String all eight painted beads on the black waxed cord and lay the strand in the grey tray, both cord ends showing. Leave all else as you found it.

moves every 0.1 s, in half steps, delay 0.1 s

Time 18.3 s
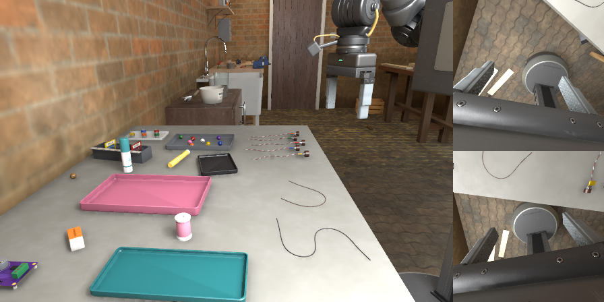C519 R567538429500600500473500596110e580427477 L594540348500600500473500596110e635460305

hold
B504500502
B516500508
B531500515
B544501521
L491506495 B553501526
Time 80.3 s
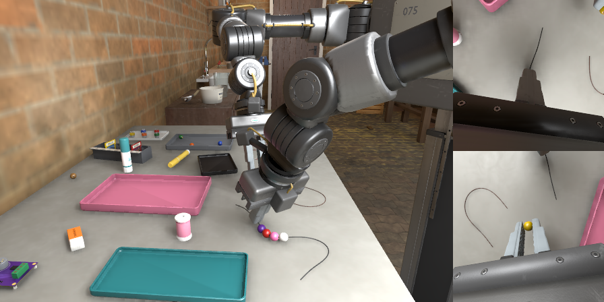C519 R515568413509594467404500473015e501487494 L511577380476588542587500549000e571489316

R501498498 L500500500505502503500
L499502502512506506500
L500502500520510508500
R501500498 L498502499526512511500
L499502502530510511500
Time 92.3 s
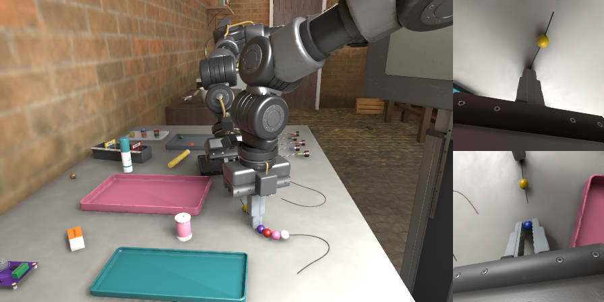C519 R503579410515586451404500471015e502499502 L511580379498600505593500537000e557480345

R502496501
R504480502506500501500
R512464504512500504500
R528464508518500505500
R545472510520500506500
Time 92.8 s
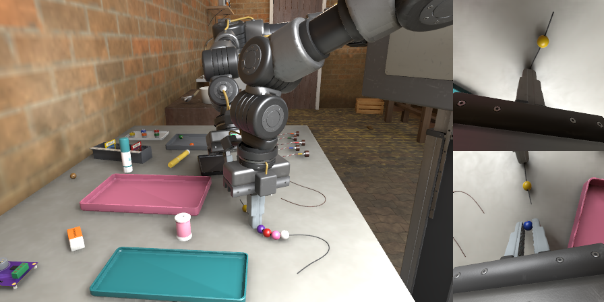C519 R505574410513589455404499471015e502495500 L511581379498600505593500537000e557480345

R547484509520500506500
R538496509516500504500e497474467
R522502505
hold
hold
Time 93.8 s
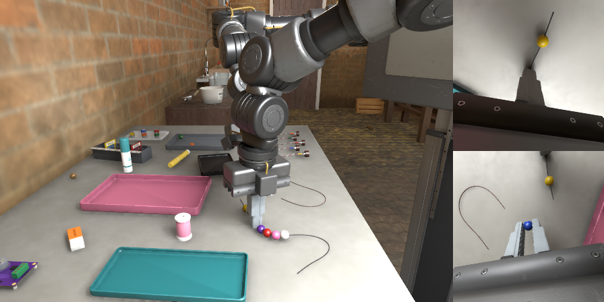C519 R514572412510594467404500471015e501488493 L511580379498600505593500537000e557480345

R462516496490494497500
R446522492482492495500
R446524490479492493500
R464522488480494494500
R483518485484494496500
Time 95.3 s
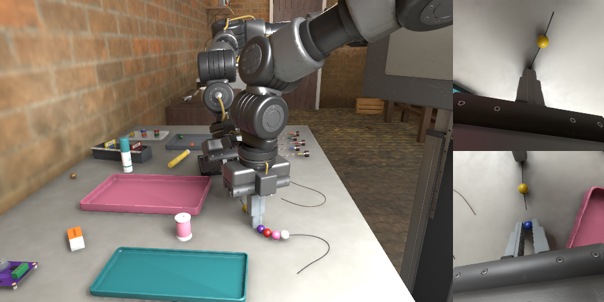C519 R503579407514592462407500464015e501495492 L511581379498600505593500537000e557480345

R502500492517504507500
R500500496512502504500
hold
R501498498502500501500
hold
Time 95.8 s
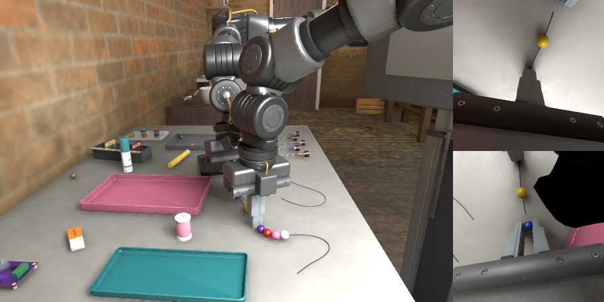C519 R503579405509596473406500466015e501491482 L511581379498600505593500537000e557480345

hold
R501500494
R504500488
R505500487
R505500487 L500500500502500501500
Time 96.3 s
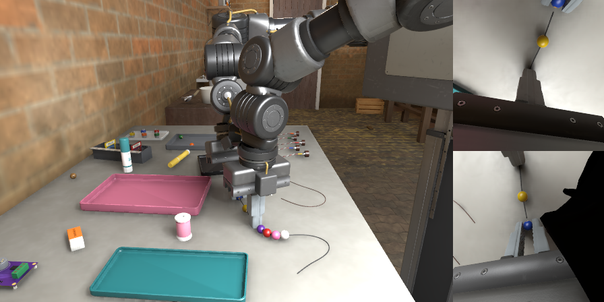C519 R503579404509596473406500466015e501491480 L511580379498600505593500537000e557480345

R507502481 L500500500510500503500
R509504478e500496473 L500498500520500506500
R509504473 L501498498525500508500
R509504473 L500496500525500508500
R506504485 L500498500515500506500
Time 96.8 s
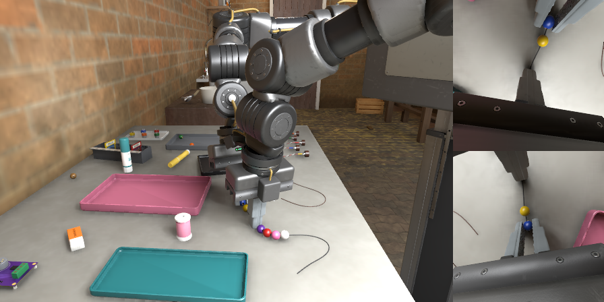C519 R506579398509596473406500466015e502491475 L511580379493598519593499537000e560482336

L499498502506500501500
hold
hold
hold
L499502506e496494507
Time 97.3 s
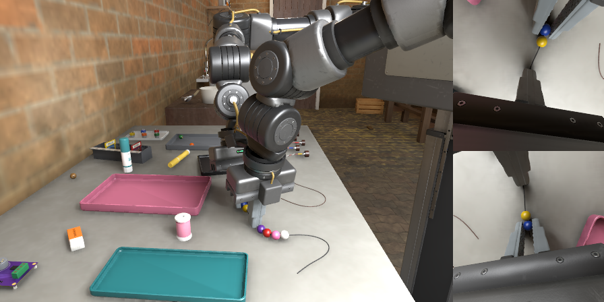C519 R506580397509596473406500466015e502492473 L511580380492597524593498537000e562483331

L496502516
L494500520
R502500501500500500510 L496500516
R500498500500500500507 L498498508
R501498498 L499498502
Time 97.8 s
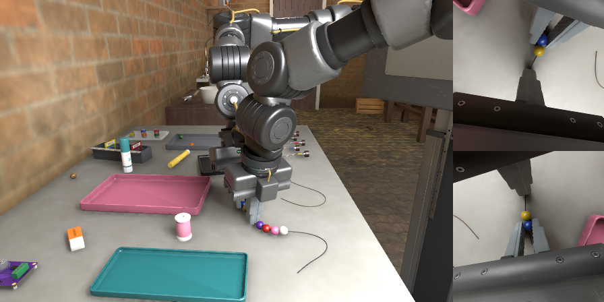C519 R506580397509596473406500466015e502492473 L510580383492597524593498537000e561483335

hold
R502496501 L500500500
R499478502
R496454507
R492430525501506498500
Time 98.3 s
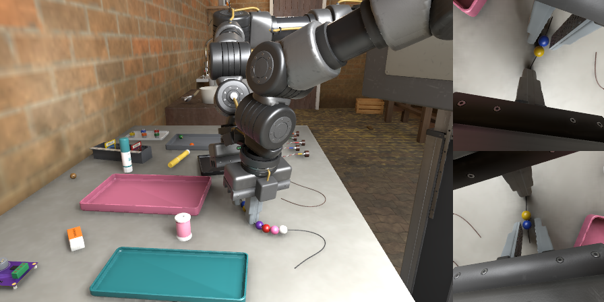C519 R506578397509596473406500466022e502490473 L509580383492597524593498537000e561483335

R483424550502512496500
R471446582501516498500
R462474607501518498500
R460492617501520498500e503492615 L499500502494500499500
R458498616500520500500e511494614 L499500502490500497500
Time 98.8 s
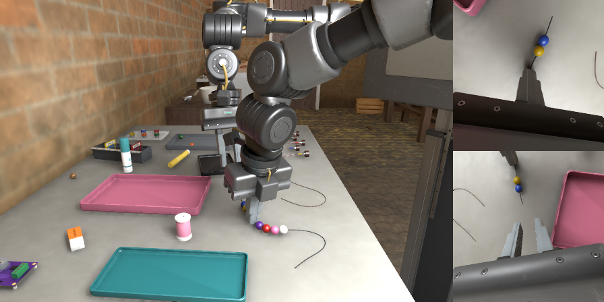C519 R499563416507596472402501479022e501482491 L510580383492597524593498537000e561483335

R456500619499520502500e519500616 L500500500488500496500
R456500619499522502500e526502610 L500502500488500496500
R457500617498522504500e532502607 L500500500488500496500
R458500616498520504500e537502598 L500500500488500496500
R457500617498522504500 L500500500488500496500
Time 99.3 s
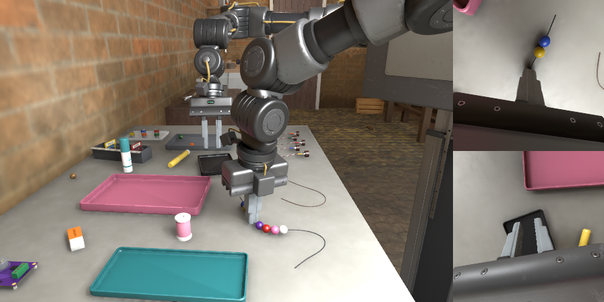C519 R488563445500595470400499496022e506482521 L509580383495599514593499537000e558482342

R457500617496522503500 L500502500488500496500
R458498616496520503500 L500500500492500498500
R459500618497520501500 L500500500
R458502616497520501500e545502564
R459506614498520499500
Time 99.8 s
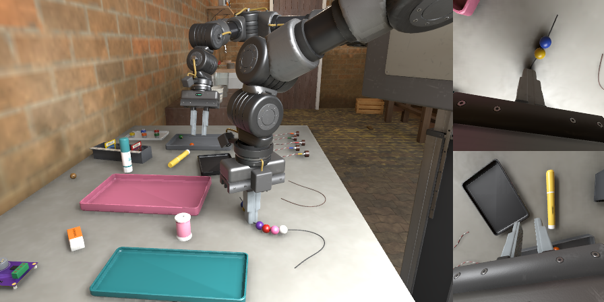C519 R475563479492594468402498518022e519484545 L509580383498600507593500537000e556481348

R466522595498520499500
R477540567497518496500
R485544537499512497500
R493538517500506500500
R498520504
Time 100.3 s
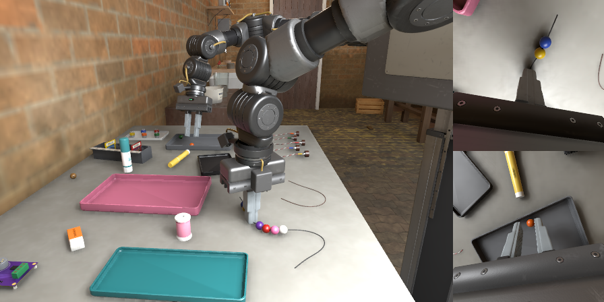C519 R468570498489594467405500531022e525487553 L509581383498600507593500537000e556481348

R502506501
hold
hold
hold
hold
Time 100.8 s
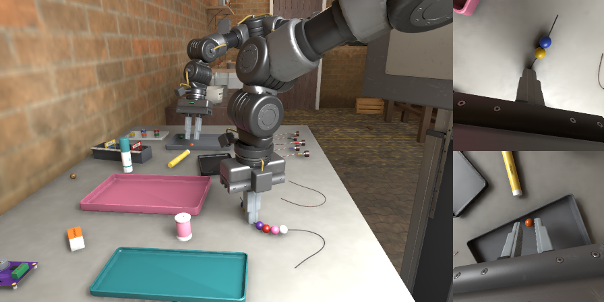C519 R468573499488594467405500532022e525488553 L509581383498600507593500537000e556481348

hold
hold
hold
hold
hold
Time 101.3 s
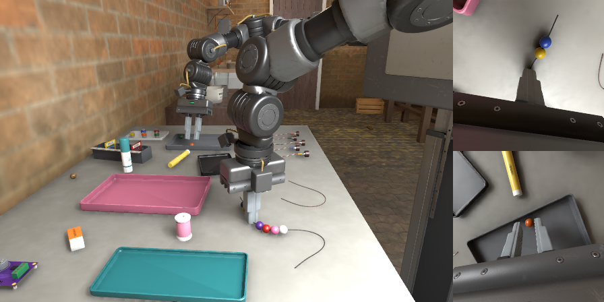C519 R468573499488594467405500532022e525488553 L509581383498600507593500537000e556481348

R500514500500514500500
R500526500500526500500
R501526503500520500500
R501520503500508500500
R500512500
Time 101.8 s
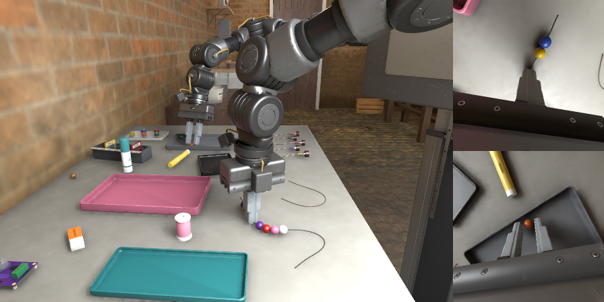C519 R468578499485594469410500544022e526490554 L509581383498600507593500537000e556481348

R501506498500500500488
hold
R500500500
hold
hold
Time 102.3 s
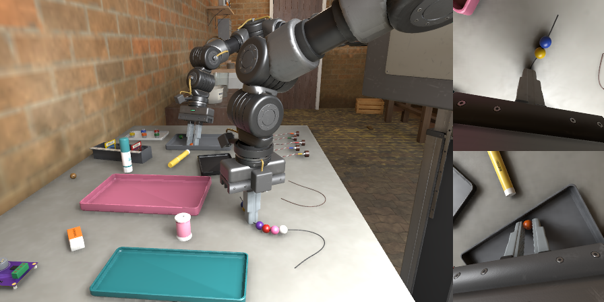C519 R468579499485594469410500544015e525491554 L509581383498600507593500537000e556481348

hold
R501496498
R503476495
R505454487
R513434466502492501500
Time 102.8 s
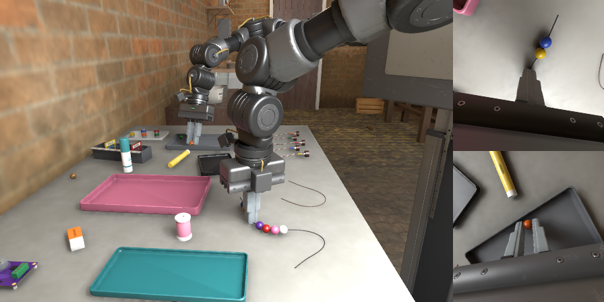C519 R468576498484594469410500544015e526490554 L509581383498600507593499537000e556481348

R522426444501484503500e490466488 Le501500498
R531446415501478503500
R540474392498474499500
R546494382497472496500
R544498381495472497500
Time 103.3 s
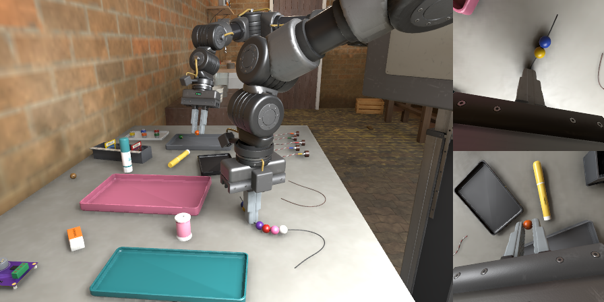C519 R476563478489594467404499528015e522485549 L509580383498600507593500537000e556481348

R547500380491472495500e459498440
R548498378489472494500e459498436
R547496380489472494500e461500428
R548498378489472494500
R548500383488472496500
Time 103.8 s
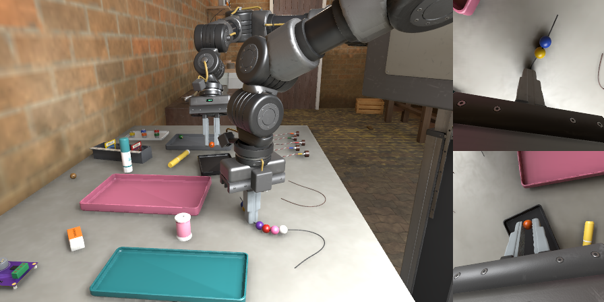C519 R488563449501591459400503505015e511484531 L509580383498600507593500537000e556481348

R548504383488472498500
R542524393488474501500
R535546408490476502500e480536426
R522562440491478504500e488540449
R512566468493480505500e497540471
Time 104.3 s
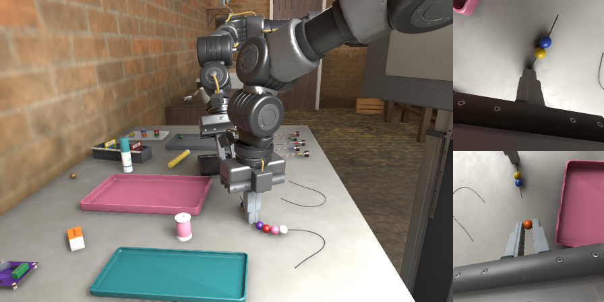C519 R500570418514587453403504477015e503491510 L509581383498600507593500537000e556481348

R506550488495488506500e501530489
R503532495496494503500
R501516498499498502500
hold
hold
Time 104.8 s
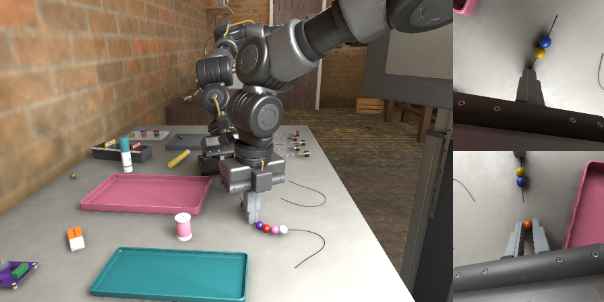C519 R501579414516586451405500469015e503498505 L509581383498600507593499537000e556481348

hold
R506498501500506500500
R512498502500512500500
R517498502500516500500
R514498503500514500500
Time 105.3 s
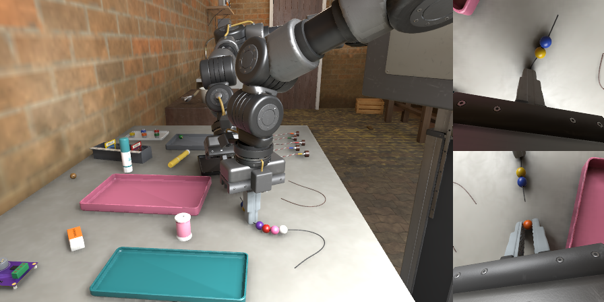C519 R503579415513586450403500475015e503498507 L509581383498600507593499537000e556481348

R508498502500508500500
hold
hold
R499500497502498501500
R499500493506496501500
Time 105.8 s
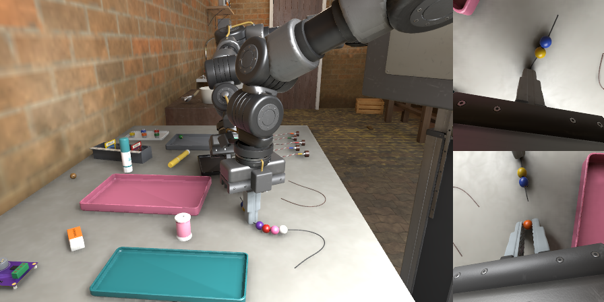C519 R504579415510586450402500480015e503499508 L509581383498600507593499537000e556481348

R499500488512494502500
R497500485516492504500
R498500483518492505500
R497500485518492505500
R498500487513492505500
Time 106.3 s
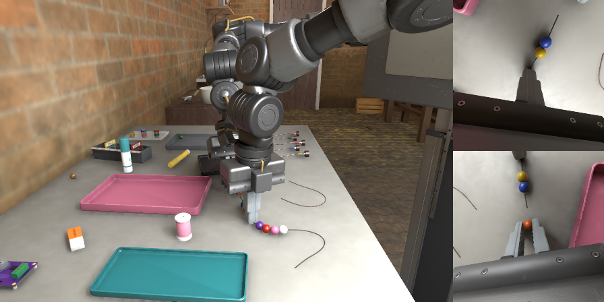C519 R504579411511592461404500474015e501495498 L509581383498600507593499537000e556481348

R497500492510494503500
hold
R501500498
hold
hold
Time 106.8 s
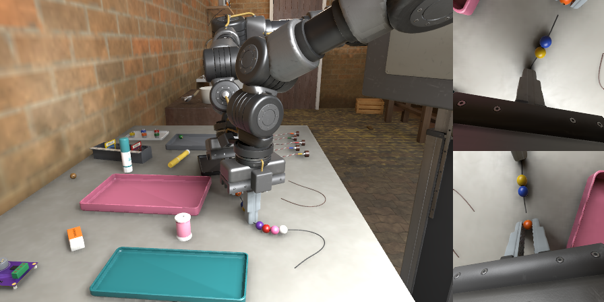C519 R503579410510594467405500470015e501493490 L509581383498600507593499537000e556481348

R503500495
R504500488
R504498484
R504498484 L500500500502500501500
R503500481 L500498500510500503500
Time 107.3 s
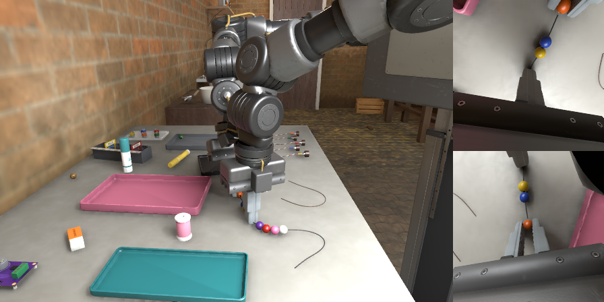C519 R504579408510594467405500470015e501493488 L509581383498600507593500537000e556481348

R505502478 L500498500518500505500
R507500474 L500498500523500508500
R507500474 L500498500523500508500
R504500484 L500498500513500505500
hold
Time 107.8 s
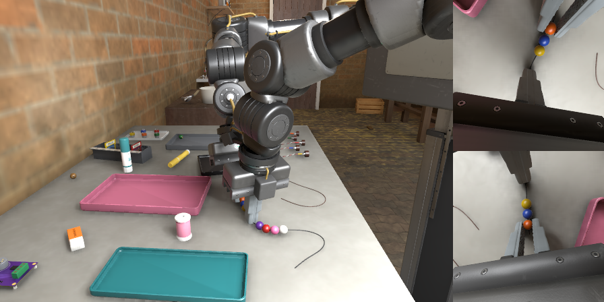C519 R505579401510594467405500470015e501494483 L509580383493597523593498537000e560483337

hold
hold
hold
hold
hold
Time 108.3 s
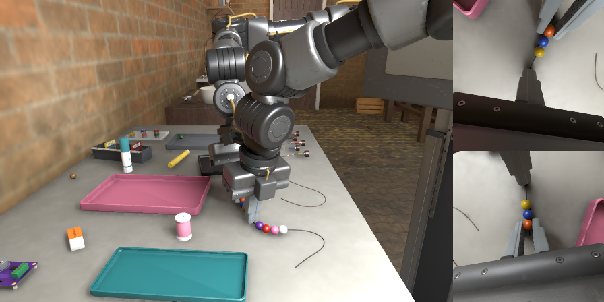C519 R505579401510594467405500470015e501494482 L509580383492597523593498537000e560483336

L500500509
L498500517
L497500519
R500500500500500500510 L497500514
R500500500500500500507 L498500508
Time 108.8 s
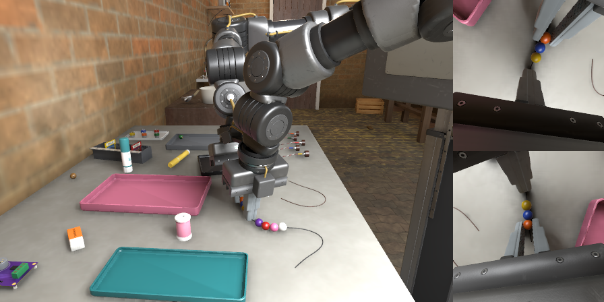C519 R505579401510594467405500470015e501494482 L509580386492597523593498537000e559484337

hold
hold
R500496500e500490500
R499474502
R498450508
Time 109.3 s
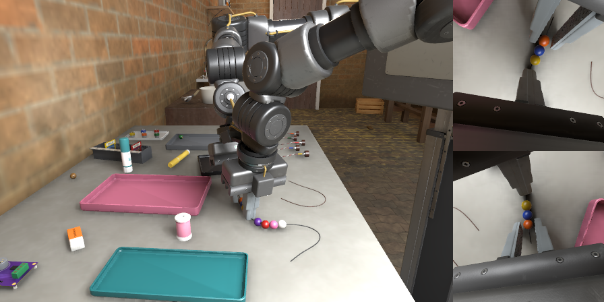C519 R505579402510594467405500470022e501493482 L508580387492597523593498537000e559484338

R488428528501506498500
R478424556503514495500
R465446588505520494500
R457478613508524493500e507474594
R451496625510526494500 L499500502496500498500
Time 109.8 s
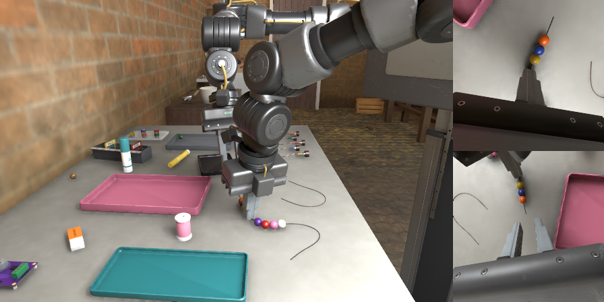C519 R500563416509594468402503481022e501483494 L508580387492597523593499537000e559484338

R450500627513528493500 L500500500490500497500
R450500627514530494500 L500500500488500496500
R450502627513530496500 L500500500488500496500
R451502625515528497500e520488560 L501502498488500496500
R451502625517530498500e521488556 L501502498488500496500
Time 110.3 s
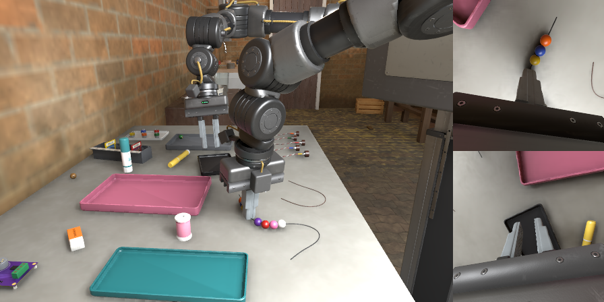C519 R486563450507597477401509508022e505481517 L508580387495599515593499537000e557483344

R451500625516530499500e521488547 L501500498488500496500
R451500625516530499500 L500500500488500496500
R451500625516530499500e518482534
R450500627515530501500e517482529
R449498624514530503500e514492525
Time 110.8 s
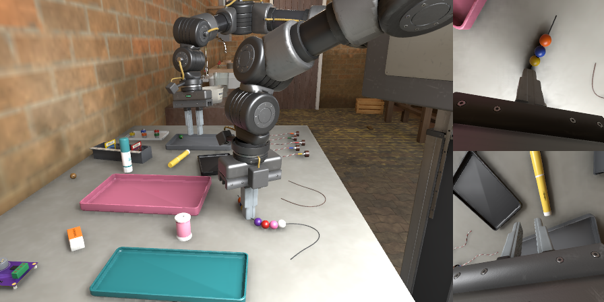C519 R472563483504599489407507537022e511478531 L508580387498600507593499537000e556482351

R450500623514530503500e511502522
R451502625512530502500e508504515
R451504621510530503500e502506505
R457516604508530502500e498512499
R468530578505528503500e493522492
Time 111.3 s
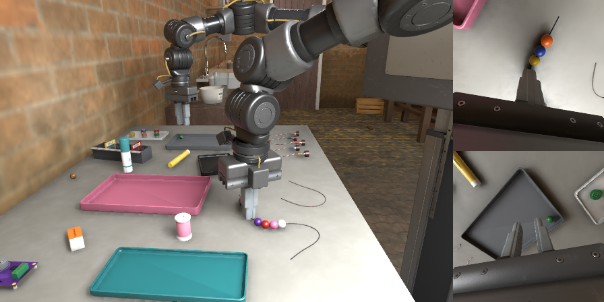C519 R459564516501600498421502562022e514477536 L508581387498600507593499537000e556482351

R481538544504518502500
R490536520502508501500
R495522504
hold
R501500498
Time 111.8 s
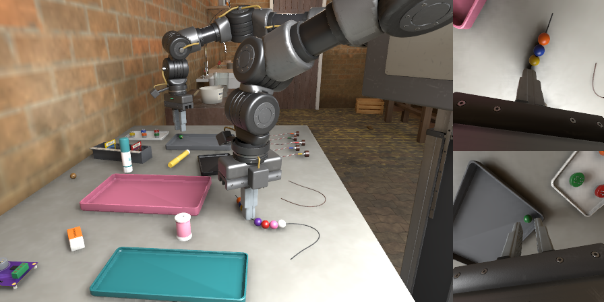C519 R455572525500600500429500570022e512483534 L508581387498600507593499537000e556482351

hold
hold
hold
hold
R500504500500490500478
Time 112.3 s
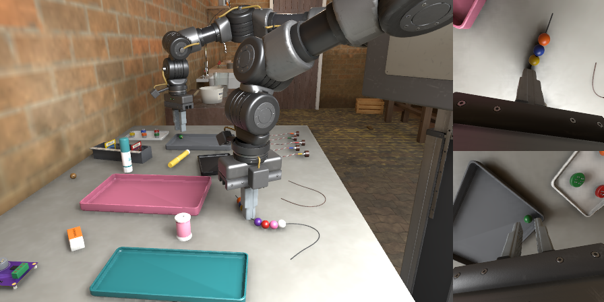C519 R455572525500600500429500570022e512483534 L508581387498600507593499537000e556482351

R502508501500480500500
R502510501500476500500
R502510501500478500500
R502506501500486500500
hold
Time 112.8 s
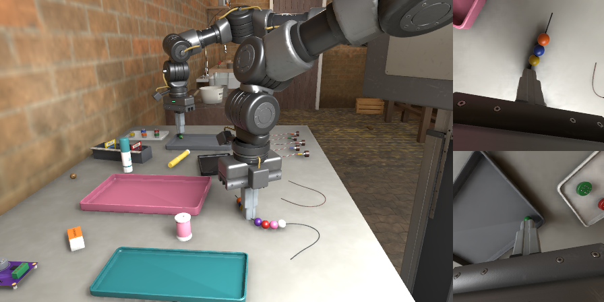C519 R455574525500600500419500558000e512483534 L508581387498600507593499537000e556482351

R500504500
R500510500
R501510498
R500506500
R499502497
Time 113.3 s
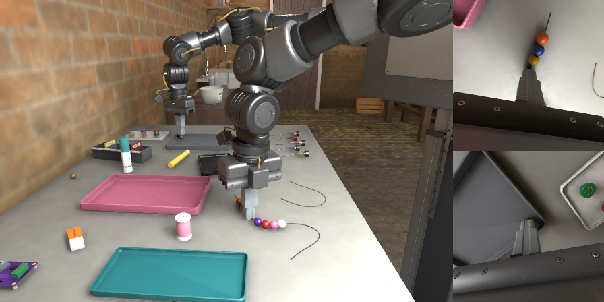C519 R455576525500600500417500556000e512484534 L508581387498600507593499537000e556482351

R499502497
R497502496
R496502495
R496502495
R496502495
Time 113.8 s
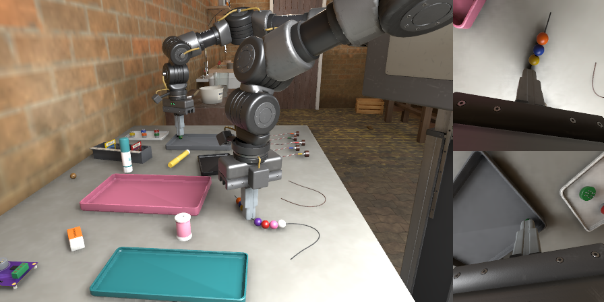C519 R455576524500600500417500556000e511484533 L508581387498600507593499537000e556482351

R497502496
R499502497
R499502497
R499502497
hold
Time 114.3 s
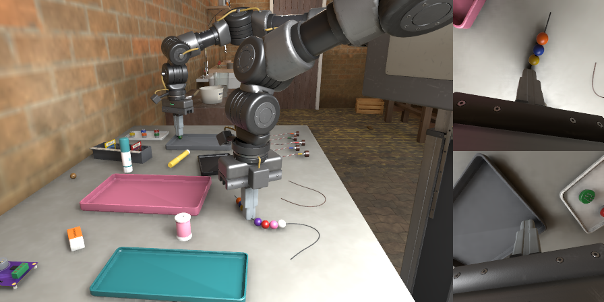C519 R454576523500600500417500556000e511485532 L508580387498600507593499537000e556482351

hold
hold
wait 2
R500500500
hold
hold
